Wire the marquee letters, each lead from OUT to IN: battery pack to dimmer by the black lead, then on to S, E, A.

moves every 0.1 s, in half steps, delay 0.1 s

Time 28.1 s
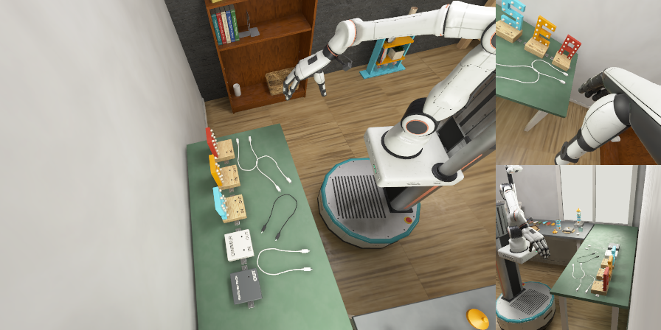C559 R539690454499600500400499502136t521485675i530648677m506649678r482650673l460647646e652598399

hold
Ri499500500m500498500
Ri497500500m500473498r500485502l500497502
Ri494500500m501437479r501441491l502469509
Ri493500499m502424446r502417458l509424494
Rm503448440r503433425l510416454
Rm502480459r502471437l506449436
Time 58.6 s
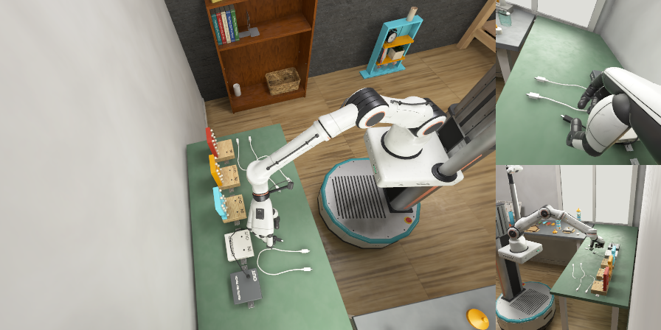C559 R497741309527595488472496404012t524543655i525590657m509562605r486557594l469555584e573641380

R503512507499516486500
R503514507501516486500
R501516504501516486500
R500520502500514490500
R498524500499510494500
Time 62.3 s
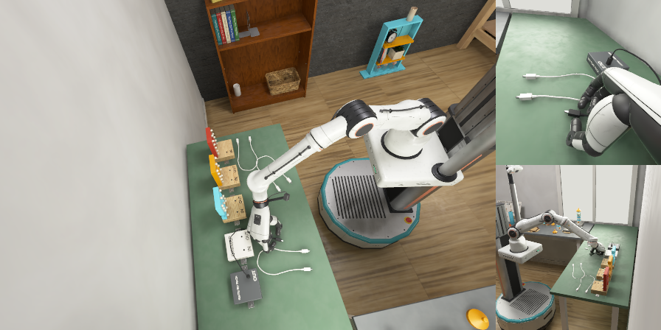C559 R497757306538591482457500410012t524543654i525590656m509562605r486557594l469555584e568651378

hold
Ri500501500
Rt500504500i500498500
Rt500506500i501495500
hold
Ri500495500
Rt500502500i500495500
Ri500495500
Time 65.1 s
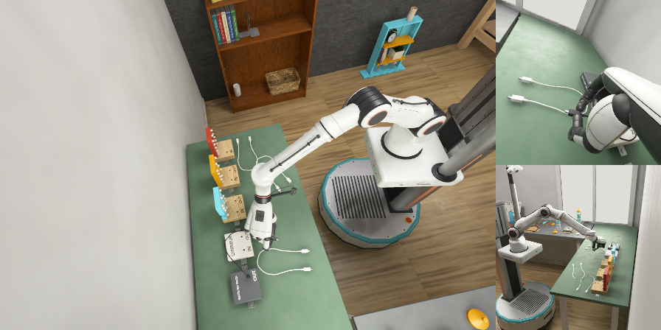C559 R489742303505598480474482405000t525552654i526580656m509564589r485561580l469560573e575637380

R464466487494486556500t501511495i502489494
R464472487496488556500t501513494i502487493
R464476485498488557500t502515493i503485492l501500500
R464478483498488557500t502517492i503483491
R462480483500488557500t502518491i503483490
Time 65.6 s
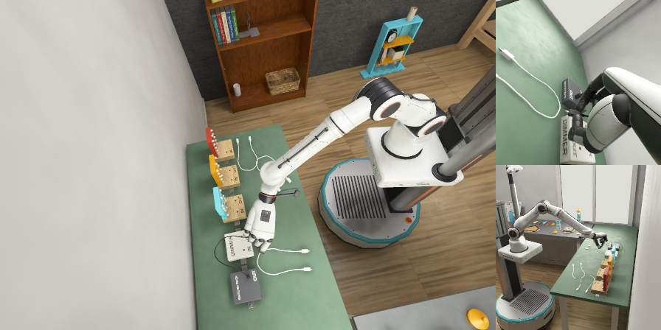C559 R476734298459587474499471404000t525552654i526580657m509564589r485561579l469560572e580631379

R462482485504490558500
R464488485506490556500
R466490484506490554500
R472496487507490550500
R477500490506492544500
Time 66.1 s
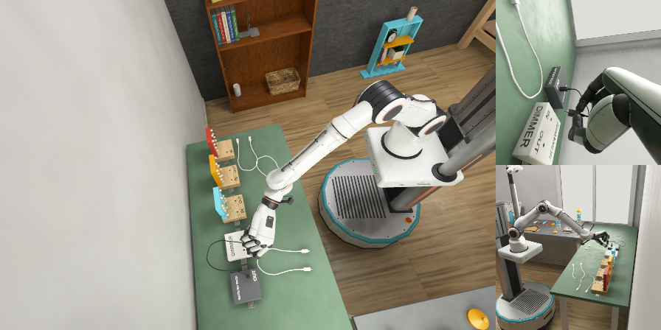C559 R465730294424559473520481404000t525552654i526580657m509564589r485561579l469560572e580633376

R483504493506494536500
R489506494507494530500t502516492i503484490
R494512497506494521500t502515493i503485491
R498518500504496513500t502513494i503487492m500501499r500501499
R500518500t502508496i502491495l500500499
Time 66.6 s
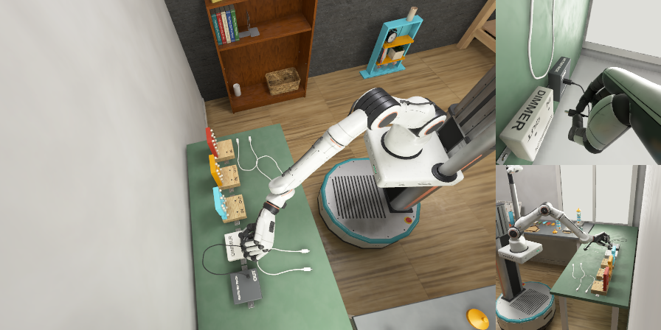C559 R461732292414541472528492404000t525552654i526580657m509564589r485561579l469560572e577637374

R502514500t501507497i501492496
R504506501l501500500
R504502503m500500501
hold
hold
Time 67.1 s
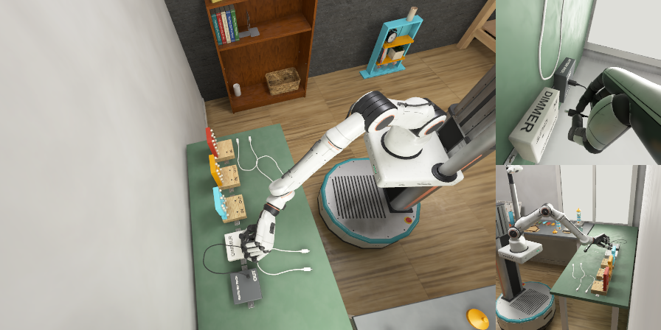C559 R461734292413541471528492404000t525551654i526580657m509565589r486562579l469560571e576639374

hold
R500504502t501509496i502491495
R499512504
R499518504498502502500
R499514504
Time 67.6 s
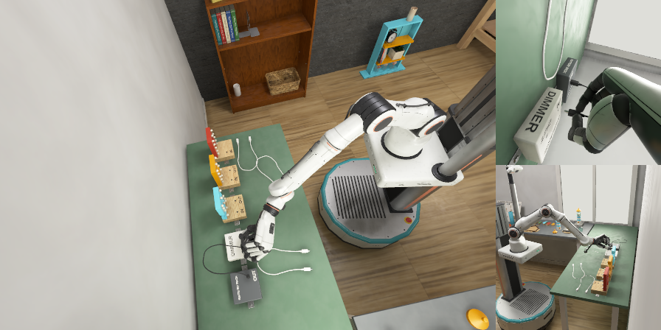C559 R460737293413541472527492404000t525551654i526580657m509565589r486562579l469560571e575640374

R502512502
R502510502
R502510502
R502508502
R502508502t502510496i502490494
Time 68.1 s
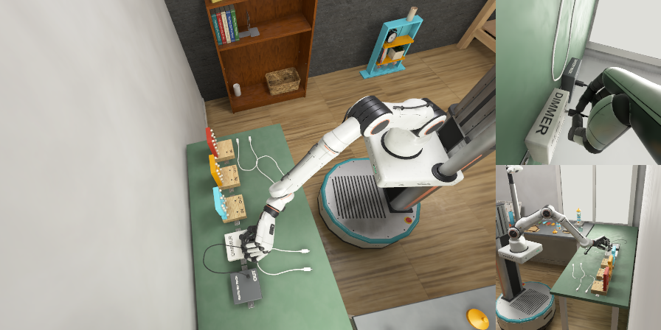C559 R460740293413540472527492404000t525551654i526580657m509565589r486562579l469560571e574642373

Rt502513495i502487493
Rt502515493i502485491
Rt503517492i503483490
Rt503520490i504480488
R501504504494500497500t504521489i505479487
R501506508491500496500
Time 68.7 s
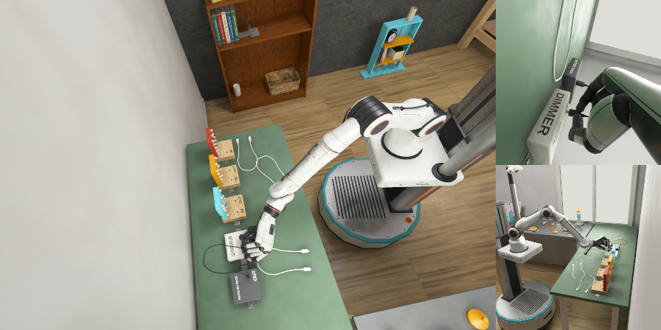C559 R460740293413540471527490404000t524552654i526580657m509565589r486562579l469560571e574643373

R499508508490500498500
R499510506492500499500
R501512504
R501514504
R501516504
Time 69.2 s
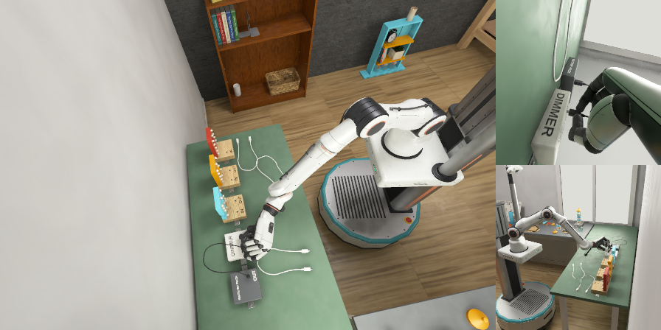C559 R460741293414540469527484405000t524552654i526580657m509565589r486562579l469560571e572645374

R503516505
R503518505
R503518505
R503518505
hold
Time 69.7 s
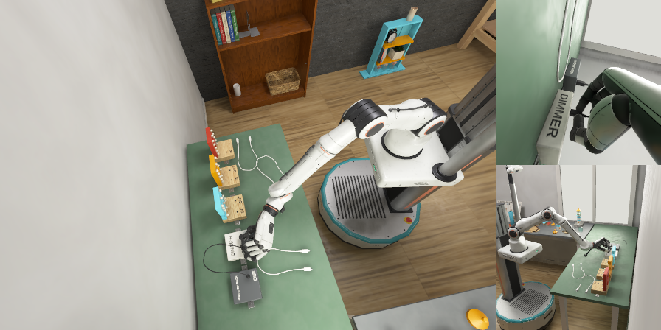C559 R460743293414540468527484405000t522552653i526580657m509565589r486562579l469560571e572646374

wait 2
R501510504
R502502502
R502494502
R502492502
Rt507521490
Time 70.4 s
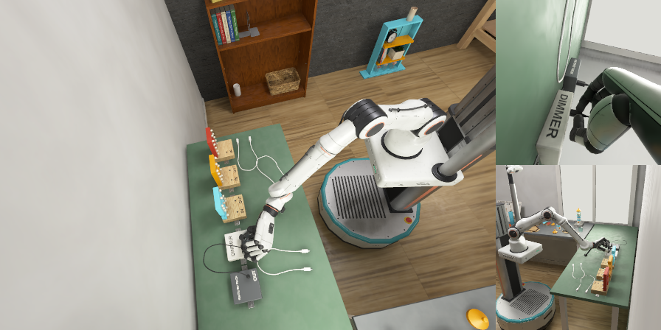C559 R460743293414540469527485405000t523552653i526580657m509565589r486562579l469560571e572645374

Rt506517492i504482489m500500499
Rt506516493i504483490
Rt506519491i504481488
Rt503514494i500485491
R504502503t499504498i495495497
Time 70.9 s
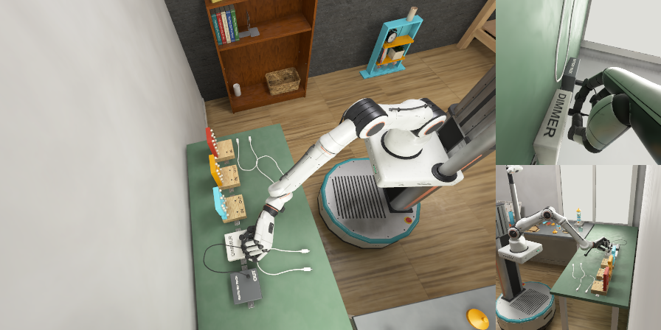C559 R460742293414540469527485405000t525553654i530579657m509565588r486562579l469560571e572645374

Rt499499500i499500500l500500501
Rt500499500i500502500l500500501
R502496502t500498500i499502500l501500500
Rt500498500i499503500l501500500
R504496503t500493500i499508499m500499504r500499502l501499502
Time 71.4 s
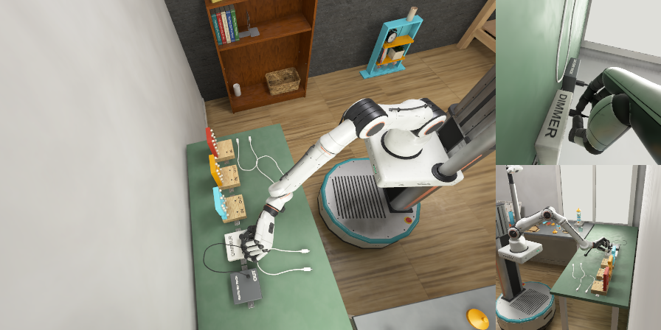C559 R460742293414540469527485405003t524549654i526582657m509565588r486562579l468560572e572645374

R506496503t501493500i499509499m500499508r500497506l500498503
R509496506t501496500i500506500m500500509r501495507l501497507
R517494507i500502500m500500509r500498508l501499504
R523490510m499499507l501498507
R528484511m499498506r500500506l501499506
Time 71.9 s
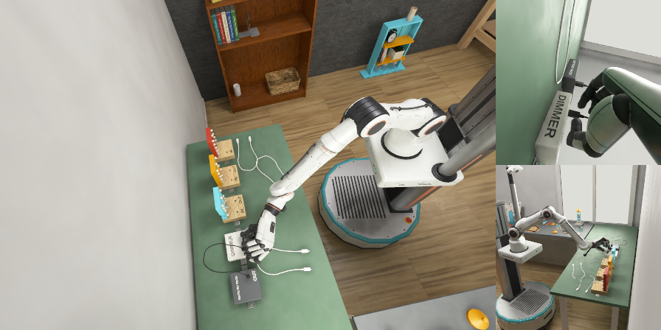C559 R462741294414540469527484405013t524543654i525591656m509563600r486557588l469557578e574642374

R534476512m500500503r500500503l501499505
R546464516500500498500m500500502r500500503
R557456521499500492500m500500502r500500502
R567458520497498471500
R570468517496494455500
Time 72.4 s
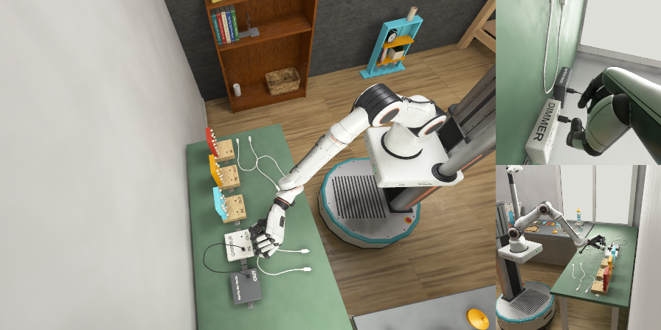C559 R477733298418547468526481405012t524543654i525591656m509562605r486557594l470556584e582629378

R565478512497492447500
R558488506502490445500
R550496503506492446500
R546502502508494447500
R545502500508494447500
